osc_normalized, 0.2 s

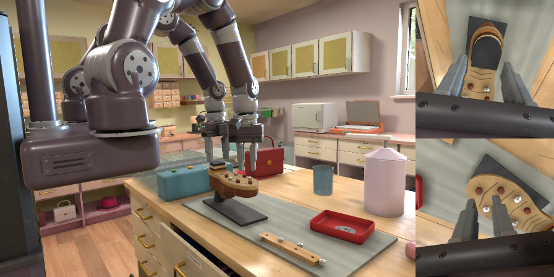R 434 -92 978, 1 0 -100, -64 77 -1, 24. L 447 75 979, -1 -4 -100, 100 -8 -1, 53. Base. Camera -96 -712 1178, 53 83 -14, 84 -54 -5

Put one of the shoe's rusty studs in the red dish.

[-0.003, -0.016, -0.014, -0.002, 0.003, -0.199, 0.49, -0.015, -0.148, 0.026, -0.185, 0.007, 0.001, -0.13, 0.000, 0.000, 0.000]
